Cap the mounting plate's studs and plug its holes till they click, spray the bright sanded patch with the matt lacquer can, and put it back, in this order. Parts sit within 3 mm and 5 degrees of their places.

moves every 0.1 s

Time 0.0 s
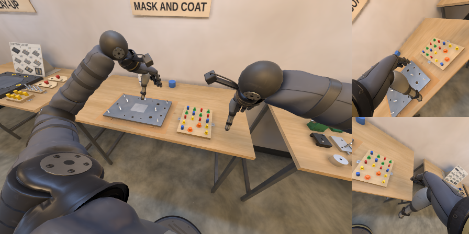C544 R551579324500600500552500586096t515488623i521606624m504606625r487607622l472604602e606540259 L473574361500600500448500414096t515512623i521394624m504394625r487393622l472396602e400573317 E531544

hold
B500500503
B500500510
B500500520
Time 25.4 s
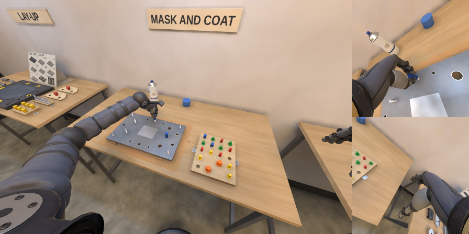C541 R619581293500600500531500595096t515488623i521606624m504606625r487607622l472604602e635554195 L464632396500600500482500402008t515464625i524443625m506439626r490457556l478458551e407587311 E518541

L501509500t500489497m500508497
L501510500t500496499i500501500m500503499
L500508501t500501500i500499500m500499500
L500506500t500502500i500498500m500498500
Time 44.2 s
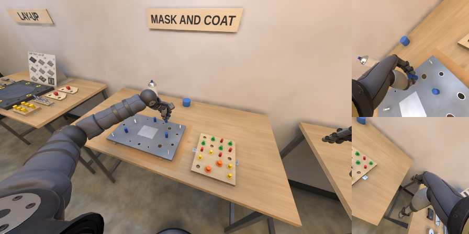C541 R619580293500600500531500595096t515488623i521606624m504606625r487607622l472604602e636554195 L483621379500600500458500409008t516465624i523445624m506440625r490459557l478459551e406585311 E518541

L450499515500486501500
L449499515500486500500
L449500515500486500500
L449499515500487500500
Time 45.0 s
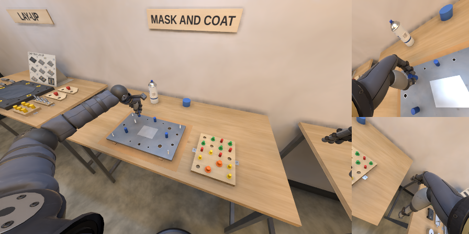C541 R619581293500600500531500595096t515488623i521606624m504606625r487607622l472604602e635554195 L439620392500600500494500400007t516465624i523445624m506440625r490458556l478458551e391579302 E518541

L473511508500496500500t499488496i500503500r500499500
L485514504500498500500
L494513501
L499508500
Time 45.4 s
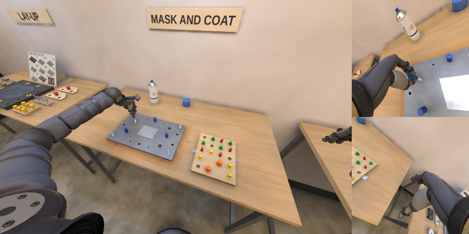C541 R619580293500600500531500595096t515488623i521606624m504606625r487607622l472604602e636554195 L432625394500600500498500400007t516465624i524445625m506440625r490457556l478458551e390579300 E518541

L500503500
hold
hold
L501500500t498488496m500510495
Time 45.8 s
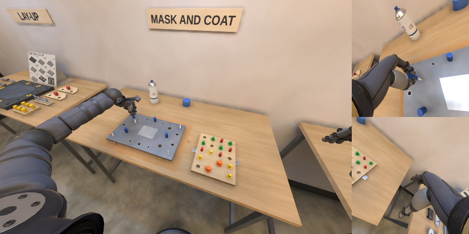C541 R619580293500600500531500595096t515488623i521606624m504606625r487607622l472604602e636554195 L431626394500600500498500400007t516465624i524445625m506440625r490457556l478458551e390579300 E518541

L501502501
L500504502
L500506501t498492497i499500499m499509496
L500506500
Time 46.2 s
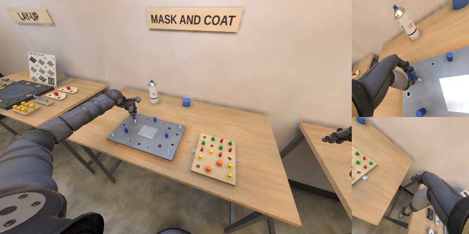C541 R619580293500600500531500595096t515488623i521606624m504606625r487607622l472604602e636554195 L432628394500600500498500400008t514465624i524445625m506440625r490457556l478458551e390580301 E518541

L499505500
L499505500t500492498m500508497
L500506500
L500506500
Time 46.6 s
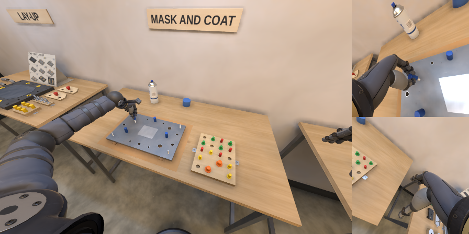C541 R619580293500600500531500595096t515488623i521606624m504606625r487607622l472604602e636554195 L432630395500600500498500400009t515466624i523444624m506440625r490457556l478458551e390580301 E518541

L500506500
L500504500
hold
hold
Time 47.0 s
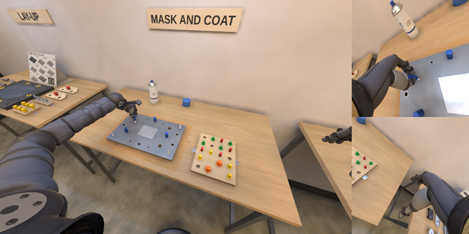C541 R619580293500600500531500595096t515488623i521606624m504606625r487607622l472604602e636554195 L432632395500600500498500400009t515466624i523444624m506440625r490457556l478458551e391581300 E518541

L500505500
L501509500t499493498m500506497
L501510500t500498499m500502499
L500509500t500501500i500499500m500499500
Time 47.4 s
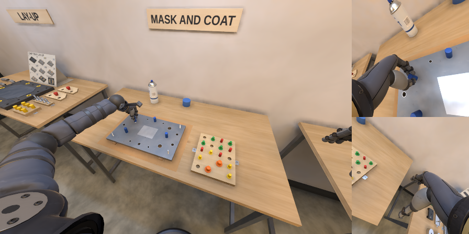C541 R619580293500600500531500595096t515488623i521606624m504606625r487607622l472604602e635554195 L432635395500600500498500400010t515466624i523444624m506440625r490457556l478458551e391582301 E518541

L499506500t500502500i500498500m500498500
L499503500t500503500i500496500m500496500
Lt500504500i500495500m500495500
L500498500t500504500i500493501m500497500r500501502l500502504
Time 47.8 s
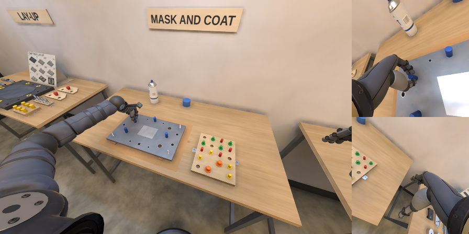C541 R619580293500600500531500595096t515488623i521606624m504606625r487607622l472604602e636554195 L432636395500600500498500400018t515470624i523440624m506435625r490457556l478458551e391583300 E518541

L500488500r500502506l500501503
L500480502r500501504l501502506
L500485509i500498500r500501503l500500503
L499495515r500500502l500500503
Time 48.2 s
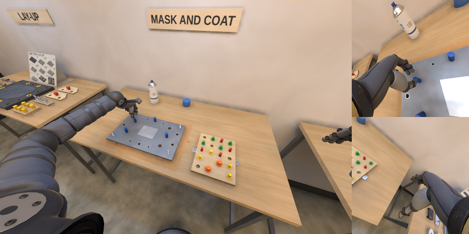C541 R619580293500600500531500595096t515488623i521606624m504606625r487607622l472604602e636554196 L432630397500600500498500400022t515472624i523435625m506435625r490459561l478460556e392581302 E518541

L499504512l500500502
L499508505r500500502
L499511500r500500502
L499512498l500500501
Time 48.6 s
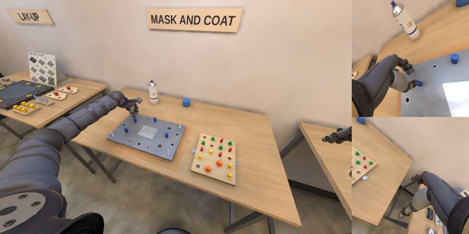C541 R619580293500600500531500595096t515488623i521606624m504606625r487607622l472604602e635554196 L431632400500600500498500400022t516471624i523434625m506435625r490459564l478460558e394583304 E518541

L499515499r500500502
L499517500
L499517501l501501501
Lt500502501r500501501
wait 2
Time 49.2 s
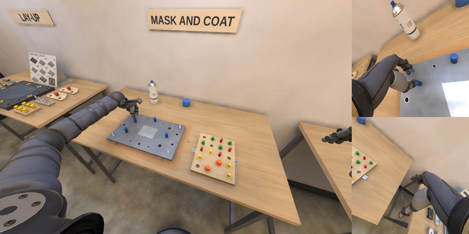C541 R619581293500600500531500595096t515488623i521606624m504606625r487607622l472604602e635554196 L431633400501600500498500400022t515471624i523434625m506435625r490460566l479461560e394583305 E518541

L498510500t500503501
L500501499t500503502
L507487496t500504502
L516473490501501500500t500501501i500502500m500502500
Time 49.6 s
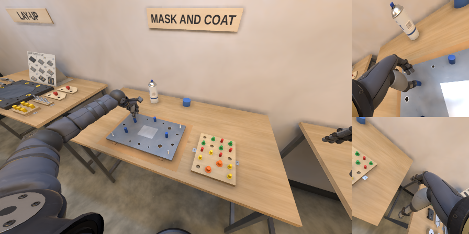C541 R619580292500600500531500595096t515488623i521606624m504606625r487607622l472604602e636554194 L434629397500600499498499400024t515474625i523434625m506435625r490460566l479461560e394582303 E518541

L529474481501505500500t501494498m500503499e495491499
L541486474501509500500t500497499m500501500e498496500
L547496473500511500500e502502501
L547500473500512500500e506506503
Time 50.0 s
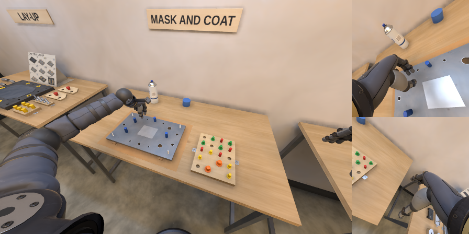C541 R619580293500600500531500595096t515488623i521606624m504606625r487607622l472604602e635554196 L451623388500600500485500401019t515470624i523436625m506436625r490460566l479461560e393581303 E518541

L548501473500513500500e507505504
L548501472499513500500
L548500471499514500500
L548500472500514500500
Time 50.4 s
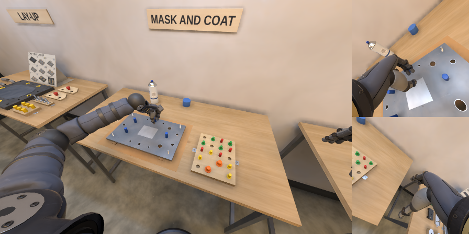C541 R619580293500600500531500595096t515488623i521606624m504606625r487607622l472604602e635554195 L472624375499600500465500406019t515470624i523436625m506436625r490460566l479461560e397583306 E518541

L547500472500515500500
L547500472500515499500
L547500472500515499500
L547500472500515500500e523506512
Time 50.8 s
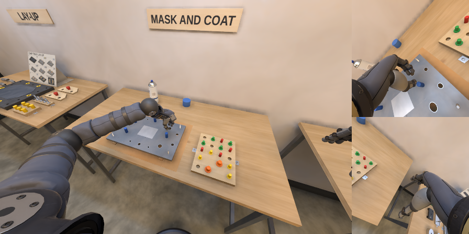C541 R619580293500600500531500595096t515488623i521606624m504606625r487607622l472604602e636554195 L492624363500600501445500416019t515470624i523436625m506436625r490460566l479461560e405588309 E518541

L548499472500515500500e525505513
L548499473499514500500
L548500472499513500500
L547501472500512500500
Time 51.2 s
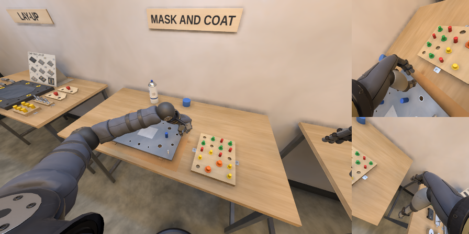C541 R619580293500600500531500595096t515488623i521606624m504606625r487607622l472604602e635554195 L513624351499600500429500429019t515470624i523436625m506436625r490460566l479461560e417590315 E518541

L547500472500511499500
L546502473500510499500
L540511476500508500500
L532523481500505500500
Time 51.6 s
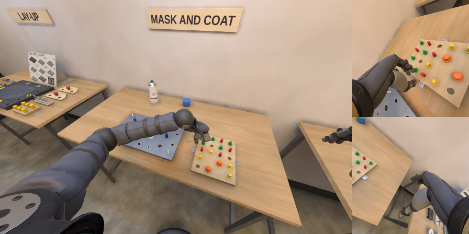C541 R619580293500600500531500595096t515488623i521606624m504606625r487607622l472604602e635554195 L531627340499600500420500440019t515470624i523436625m506436625r490460566l479461560e432594317 E518541

L518530489e512512496
L505530496500501500500
L499524500
L499517500
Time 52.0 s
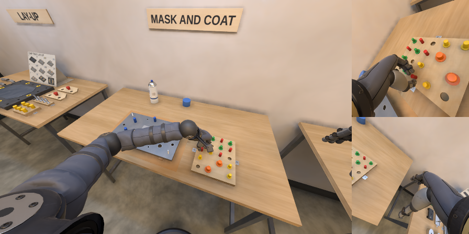C541 R619580293500600500531500595096t515488623i521606624m504606625r487607622l472604602e636554195 L534638338499600500419500441019t515470624i523436625m506436625r490460566l479461560e435599315 E518541

L500509499
hold
hold
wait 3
L500500501t500496500i500504500m500505500
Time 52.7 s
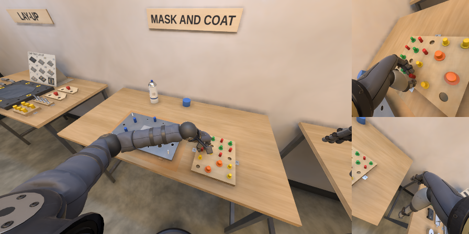C541 R619580293500600500531500595096t515488623i521606624m504606625r487607622l472604602e636554195 L534640338500600500419500441019t515470624i523436625m506436625r490460566l479461560e435600315 E518541

L500501501
Lt500496500i500504500m500505500
Lt500496500i500505500m500505500
Lt500496500m500505500
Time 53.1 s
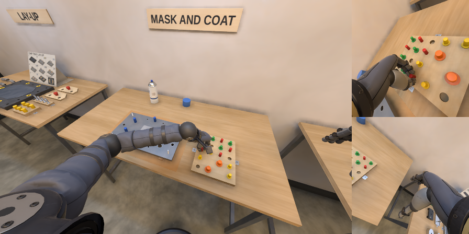C541 R619580293500600500531500595096t515488623i521606624m504606625r487607622l472604602e635554195 L534640338500600500419500441010t515466624i523441625m506442625r490460566l479461560e435600315 E518541

L500499500t500496500i500505500m500505500
L500493500t500501500m500500499
L499486500t500494498i500502499m500503498
L499474500t501488496i499504498m500505497r500500497l500500498
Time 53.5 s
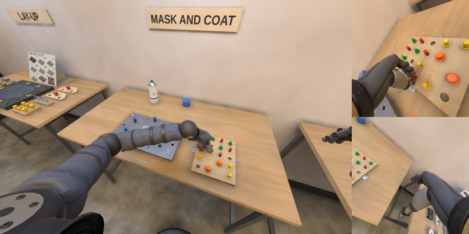C541 R619580293500600500531500595096t515488623i521606624m504606625r487607622l472604602e635554195 L534637339500600500420500441007t515466625i524444626m506443625r490460566l479461560e435599315 E518541

L497464499i499503498m500505498l501500497
L485463498500496500500i499504498r500500497
L471470497500492500500r500500497l501499497
L459481496500487500500i499506498m500505498r500500497
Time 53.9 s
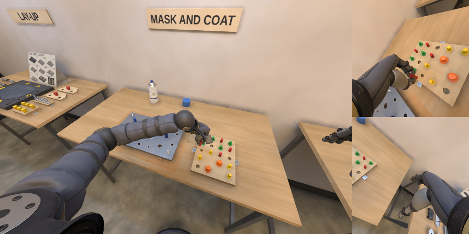C541 R619580293500600500531500595096t515488623i521606624m504606625r487607622l472604602e635554195 L528623338500600501423500436005t515464624i524443625m506444625r491460562l479461556e430594317 E518541

L453492494499484500500t501489496m500506497l500500498
L453498494499482500500t501487496i498507498m500507497r500500497l500500498e463497488
L454499495500481500500l500500498e465495487
L454499495500482501500r500499497l500499498
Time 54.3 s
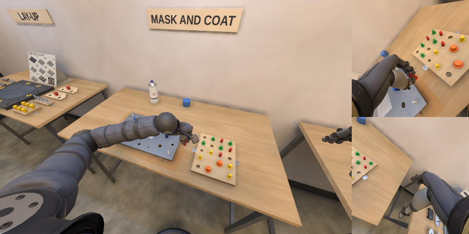C541 R619580293500600500531500595096t515488623i521606624m504606625r487607622l472604602e636554195 L508620336501600500442501418005t515463624i524443625m507444625r491460559l479460554e415593313 E518541

L453500494499483501500l500499498
L460504495500487500500
L471509497500491500500r499499499l500499499
L484513499
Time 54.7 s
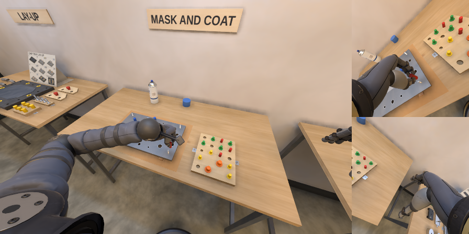C541 R619580293500600500531500595096t515488623i521606624m504606625r487607622l472604602e636554195 L491622334501600500460501408004t515463624i523443625m507444625r491459557l479459552e402591305 E518541

L494514500
L499510500r500498499l500499499
L500504500500500501500
hold
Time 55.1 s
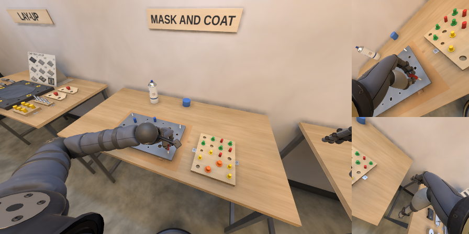C541 R619581293500600500531500595096t515488623i521606624m504606625r487607622l472604602e635554195 L489626333500600500460500408004t515463624i523443625m507444625r490457556l478458551e400592303 E518541

hold
hold
L500501501
L499504501
L499506501
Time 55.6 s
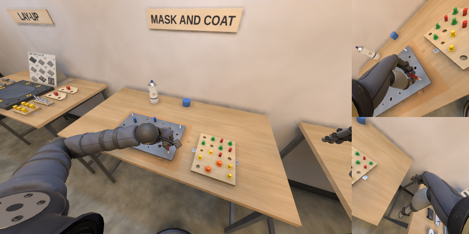C541 R619581293500600500531500595096t515488623i521606624m504606625r487607622l472604602e635554195 L489627334500600500460500408004t515463624i523443625m507444625r490457556l478458551e400592303 E518541

L499506501
L500506500t501491497i499506498m499504498
L500506500
L500505500
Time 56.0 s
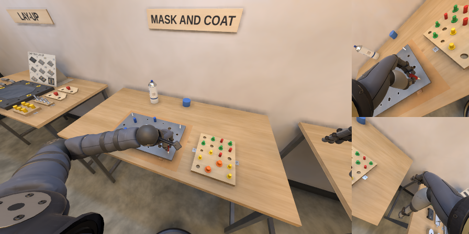C541 R619581293500600500531500595096t515488623i521606624m504606625r487607622l472604602e636554195 L489630334500600500460500408005t515463624i524443625m506445625r490457556l478458551e400593302 E518541

L500505500
L500506499
L500506499t501489497
L500499501t502488496i499507497m500504498
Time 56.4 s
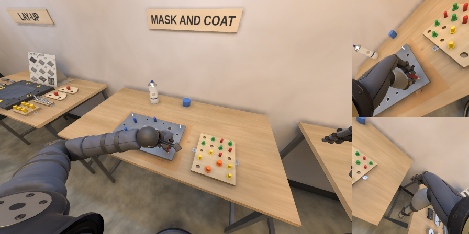C541 R619581293500600500531500595096t515488623i521606624m504606625r487607622l472604602e636554195 L489632334500600500460500408004t515464624i524444625m506445625r490457556l478458551e399594302 E518541

Lt501490497i499506498m500503499
hold
hold
hold
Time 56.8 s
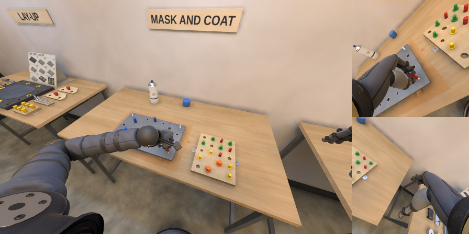C541 R619581293500600500531500595096t515488623i521606624m504606625r487607622l472604602e635554195 L489630334500600500460500408004t515463624i524443625m506444625r490457556l478458551e400593302 E518541

hold
L499492499500500499500
L499485499
L499489500
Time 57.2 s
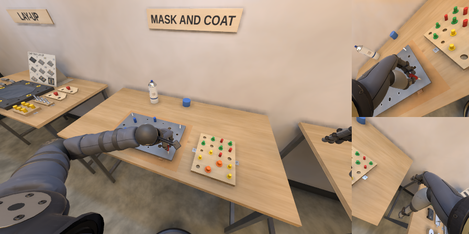C541 R619581293500600500531500595096t515488623i521606624m504606625r487607622l472604602e636554195 L489627334500600500460500408004t515463624i524443625m506444625r490457556l478458551e399592303 E518541

L500496500
hold
hold
hold
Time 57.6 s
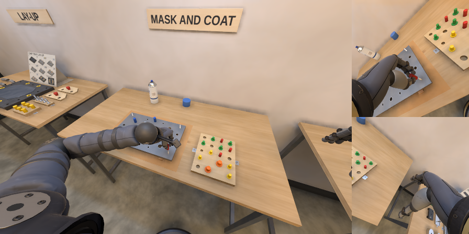C541 R619581293500600500531500595096t515488623i521606624m504606625r487607622l472604602e635554195 L489626334500600500460500408004t515463624i524443625m506444625r490457556l478458551e399592303 E518541

L500502500
L501504500
L501506500
L501506501
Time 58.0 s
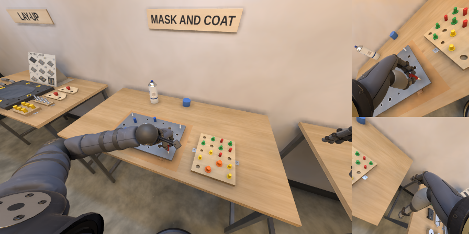C541 R619581293500600500531500595096t515488623i521606624m504606625r487607622l472604602e635554195 L489628334500600500460500408004t515463624i524443625m506444625r490457556l478458551e399592303 E518541

L500506500
L500506500
L500505500
L500505500
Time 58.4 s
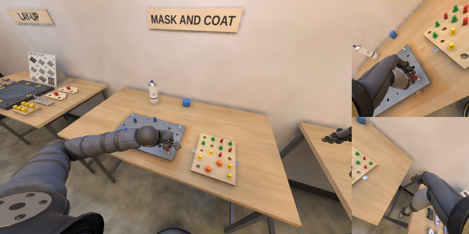C541 R619581293500600500531500595096t515488623i521606624m504606625r487607622l472604602e636554195 L490630334500600500460500408004t515463624i524443625m506444625r490457556l478458551e399593302 E518541

L500505500
L500504500
hold
hold
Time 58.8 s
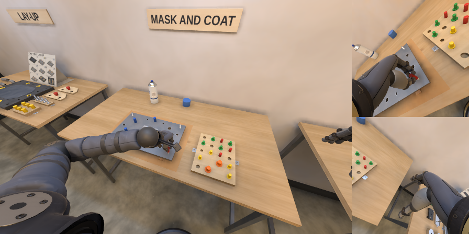C541 R619581293500600500531500595096t515488623i521606624m504606625r487607622l472604602e636554195 L489632334500600500460500408004t515463624i524443625m506444625r490457556l478458551e399594302 E518541

L500500499
L499504499
L499509499t501494498i499505498m500503499
L499510500t500498500i500502500m500501500
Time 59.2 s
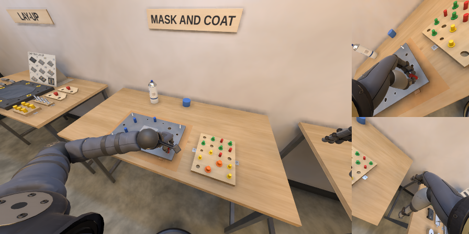C541 R619581293500600500531500595096t515488623i521606624m504606625r487607622l472604602e635554195 L489634334500600500460500408005t515464624i524444625m506444625r490457556l478458551e399594301 E518541

L500508500t500501500i500499500m500499500
L500505500t500502500i500498500m500498500
L500503500t500503500i500496500m500496500
L500500500t500504500i500495500m500495500
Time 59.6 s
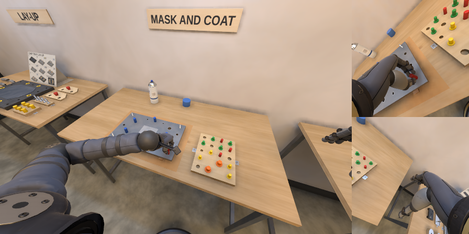C541 R619581293500600500531500595096t515488623i521606624m504606625r487607622l472604602e635554195 L489637334500600500460500408011t515466624i524441626m506441625r490457556l478458551e399595300 E518541

L500497500t500504500i500495500m500494500r500502504l500502503
L500488500r500501504
L501481502i499498500r500502507l501502506
L504485508l500500504
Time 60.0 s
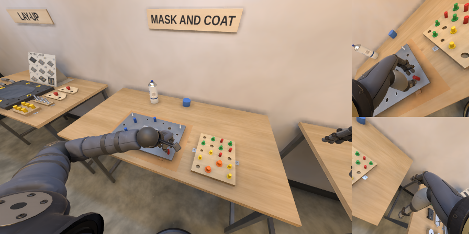C541 R619581293500600500531500595096t515488623i521606624m504606625r487607622l472604602e636554195 L490631335501600500460500408018t515470624i524436626m506436625r490459561l478460555e399594301 E518541

L507495512m501500500r500500504l500500502
L505504509r500500502l500500502
L501508504r500500502
L500510500
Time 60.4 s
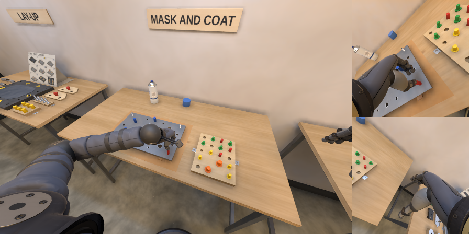C541 R619581293500600500531500595096t515488623i521606624m504606625r487607622l472604602e635554195 L491632338501600500460500408019t515470624i523436626m507436625r490459565l478460558e402595303 E518541

L499511499r500500502l500500501
L499514499
L499517501
Lt501503501l501500501
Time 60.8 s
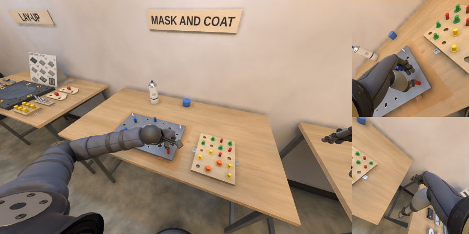C541 R619581293500600500531500595096t515488623i521606624m504606625r487607622l472604602e636554196 L492633339501600501460501408018t514469624i523436626m507436625r490459566l478460559e402596304 E518541

hold
Ll501501501
hold
Lt502503502
L498510500
L499502500t503503502e499497501
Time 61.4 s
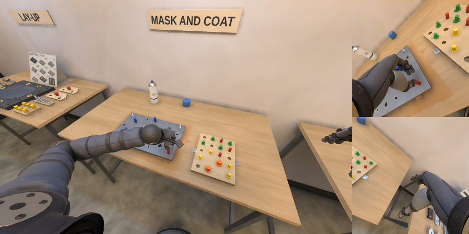C541 R619581293500600500531500595096t515488623i521606624m504606625r487607622l472604602e636554196 L492633339501600500460500408018t514469624i523436626m507436625r490459566l479461560e402595304 E518541

L506488500
L516475498t502504501
L531475496501505500500t499500500
L544486494501510500500t499499499
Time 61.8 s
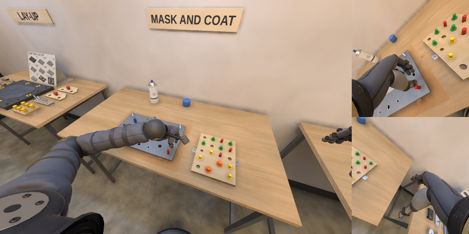C541 R619580293500600500531500595096t515488623i521606624m504606625r487607622l472604602e636554195 L499625337500600500458500409021t516472625i523436626m507436625r490459566l479461560e409595308 E518541

L551495494500513500500t499498499
L552499495500514500500e543504516
L552500494500514500500e542502514
L551500493500514499500e541500511
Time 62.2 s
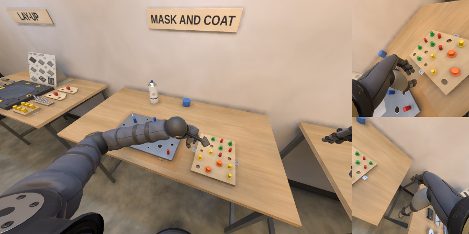C541 R619581292500600500531500595096t515488623i521606624m504606625r487607622l472604602e635554195 L521624334500600500441500419019t516470624i523436626m507436625r490459566l479461560e428597315 E518541

L551499493500515499500
L552499494501514500500
L552500494500513500500
L550502495500511499500
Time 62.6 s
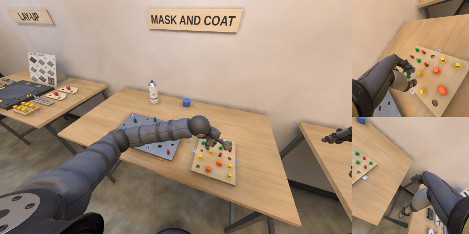C541 R619581293500600500531500595096t515488623i521606624m504606625r487607622l472604602e635554195 L543624332499600500425499434019t516470624i523436626m507436625r490459566l479461560e447596318 E518541

L541514495500508499500
L530526496500505499500
L515531498
L504529500501501499500
